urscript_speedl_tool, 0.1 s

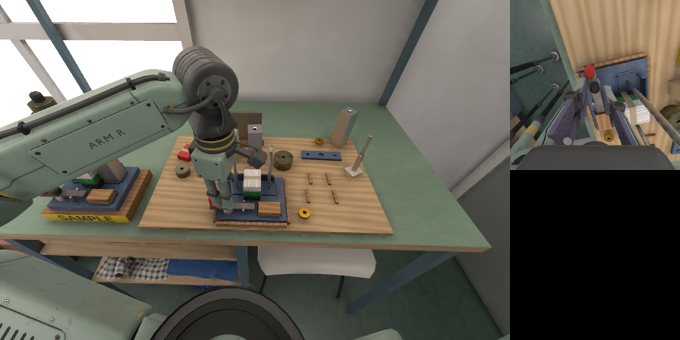R -64 367 273, 0 100 1, 26 -1 97, 24. Base. Head -17 47. Camera 455, 0 73 68, 100 0 0

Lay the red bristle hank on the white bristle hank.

speedl(in_tool([0.068, 0.031, -0.126, 0.01, 0.07, 0.83]), a=5)
rq_move(141)
set_base([0.000, 0.000, 0.00])
set_head([0.00, 0.00])
